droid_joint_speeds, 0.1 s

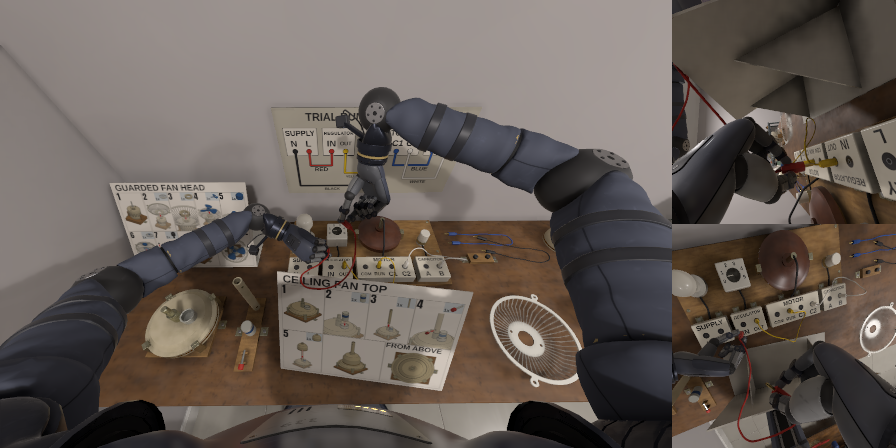R joints 89 25 -83 90 107 -100 122, 457 -23 339, -56 55 -63, 26 -60 -76, 0, tips 18 37 124, 18 59 127, 7 45 63, -10 43 56, -22 42 51. L joints 50 36 -70 81 125 -63 -148, 493 29 149, 33 -72 -62, 87 48 -10, 1, tips 15 -35 124, 16 -57 126, 7 -45 63, -10 -43 56, -22 -42 51. Torso joints 807. Base. Head 0 50. Camera 128 0 715, 64 0 -77, 0 -100 0

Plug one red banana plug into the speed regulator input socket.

[0.05, -0.13, -0.03, -0.12, 0.02, -0.09, 0.04, 1.00, 0.000, 0.000, 0.000, 0.000, 0.000, 0.000, 0.000, 0.000, 0.000, 0.000, 0.000, 0.000, 0.000, 0.000, 0.000, -0.17, -0.16, -0.08, -0.27, -0.04, 0.21, -0.36, 1.00, 0.000, 0.000, 0.000, 0.000, 0.000, 0.000, 0.000, 0.000, 0.000, 0.000, 0.000, 0.000, 0.000, 0.000, 0.000, 0.004, 0.000, 0.000, 0.00, 0.00, 0.00]
